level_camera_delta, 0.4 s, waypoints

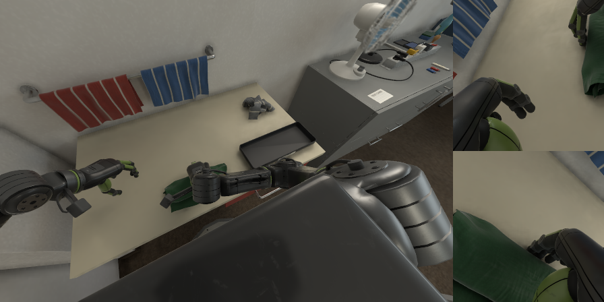R -107 554 210, 0 100 -1, -43 1 90, 93, tips 15 -7 124, 21 101 126, 4 102 125, -12 102 122, -28 102 104. L -331 477 181, 0 100 1, -41 1 -91, 52, tips 15 -13 124, 23 -81 126, 7 -80 125, -10 -40 66, -21 -39 59. Base. Head -26 57. Camera 1348, 0 84 54, 100 0 0

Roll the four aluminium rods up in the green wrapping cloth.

R500500500500500500463t500521500i500479500m500479501r500481500l500482505 L500500500500499500501t500501500i500500500m500501500r500500500l500499499 B500500500
